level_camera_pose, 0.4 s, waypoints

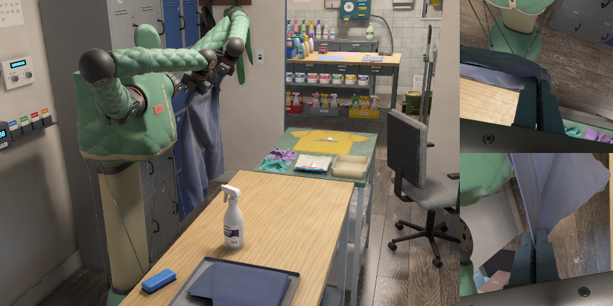R -196 502 1996, -43 88 19, 83 47 -30, 3. L -77 502 2321, -44 88 17, 29 -4 96, 4. Base. Camera 1861, -1 35 94, 100 3 0
R451626749457588519583547470003 L481626830456588517529496596004 B500500500

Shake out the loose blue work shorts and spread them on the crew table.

R448640750455587520582549470000 L478640832453587517527496596000
